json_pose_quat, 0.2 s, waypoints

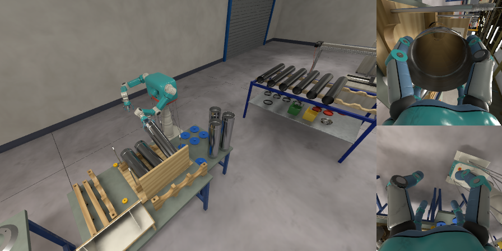R 452 -137 345, 0 0 -100, -87 49 0, 79, tips 0 -46 123, 47 0 123, 0 46 123, -47 0 123. L 486 473 437, -1 92 -40, -72 27 64, 122, tips 0 69 123, 66 0 124, 0 -66 124, -68 0 124. Base. Camera 987 1697 1464, -49 -59 -64, -74 67 -4
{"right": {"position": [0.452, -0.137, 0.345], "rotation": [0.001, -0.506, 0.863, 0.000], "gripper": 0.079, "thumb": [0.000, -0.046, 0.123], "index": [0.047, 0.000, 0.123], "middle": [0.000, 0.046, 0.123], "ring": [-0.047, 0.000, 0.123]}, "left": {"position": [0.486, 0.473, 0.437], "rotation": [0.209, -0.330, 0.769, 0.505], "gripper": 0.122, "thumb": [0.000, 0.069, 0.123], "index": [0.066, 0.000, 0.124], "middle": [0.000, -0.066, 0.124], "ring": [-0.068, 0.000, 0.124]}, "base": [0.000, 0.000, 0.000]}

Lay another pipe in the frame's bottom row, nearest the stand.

{"right": {"thumb": [0.000, -0.047, 0.123]}, "left": {"position": [0.486, 0.460, 0.387], "rotation": [0.228, -0.314, 0.738, 0.552], "gripper": 0.106, "thumb": [0.002, 0.050, 0.127], "index": [0.018, -0.005, 0.123], "middle": [0.009, -0.015, 0.122], "ring": [-0.026, -0.005, 0.126]}}
